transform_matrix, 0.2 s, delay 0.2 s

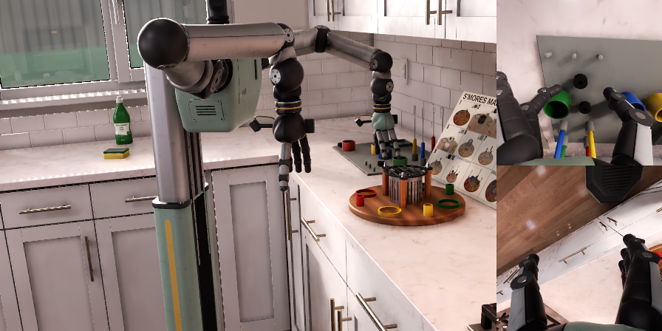R 338 -358 193, 0 0 -100, 0 100 0, 126, tips 0 -75 145, 23 74 147, 0 74 147, -23 74 147. L 477 396 57, -1 -1 -100, -38 92 -1, 66, tips 0 48 145, 23 -103 129, 0 -35 147, -23 -102 129. Base. Camera 661 -1651 573, -30 92 -26, 95 30 -7
right matrix: -1.000 0.001 -0.002 0.338 0.001 1.000 -0.001 -0.358 0.002 -0.001 -1.000 0.193; gripper: 0.126; thumb: 0.000 -0.075 0.145; index: 0.023 0.074 0.147; middle: 0.000 0.074 0.147; ring: -0.023 0.074 0.147
left matrix: -0.923 -0.384 -0.008 0.477 -0.384 0.923 -0.009 0.396 0.010 -0.005 -1.000 0.057; gripper: 0.066; thumb: 0.000 0.048 0.145; index: 0.023 -0.103 0.129; middle: 0.000 -0.035 0.147; ring: -0.023 -0.102 0.129
base: 0.000 0.000 0.000

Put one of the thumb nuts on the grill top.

right matrix: -1.000 0.001 -0.003 0.338 0.001 1.000 -0.001 -0.358 0.003 -0.001 -1.000 0.193
left matrix: -0.925 -0.381 -0.008 0.477 -0.380 0.925 -0.008 0.396 0.010 -0.005 -1.000 0.057; gripper: 0.047; thumb: 0.000 0.034 0.145; index: 0.023 -0.102 0.129; middle: 0.000 -0.030 0.147
